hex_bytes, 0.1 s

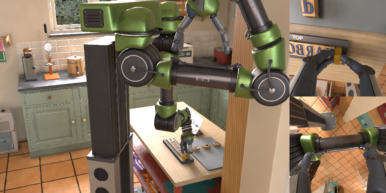R 156 157 858, 0 100 0, 96 0 -27, 126, tips 0 -75 146, 12 74 147, -12 74 147. L 235 918 1573, -2 100 6, 35 6 -93, 13, tips 0 15 144, 12 -15 147, -12 -16 147. Base. Camera 1791, 0 33 94, 100 1 0

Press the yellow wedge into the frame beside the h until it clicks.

7FC7FF8008008008000008008008008008008008008008008027F97D9800800800DC38008207FC8007E18018007EE801800800800
